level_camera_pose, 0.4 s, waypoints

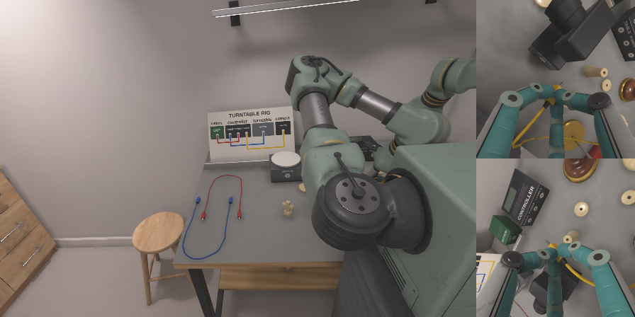R 518 378 706, 3 87 49, -5 50 -87, 4, tips 0 -6 143, 11 4 145, -11 5 145. L 370 450 572, -1 88 48, 15 -47 87, 4, tips 0 6 143, 11 -4 145, -11 -4 145. Base. Camera 629, -5 51 86, 99 10 0
R629594426503587549495550413004t500500500i500500500m500500500 L593613393499588548515453587004t500500500i500500500m500500500 B500500500

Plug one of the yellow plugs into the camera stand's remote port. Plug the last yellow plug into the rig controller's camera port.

R629594426503587549495550413017i467493476m533493476 L589638391486580558514443581017t501500501i467506476m532506477
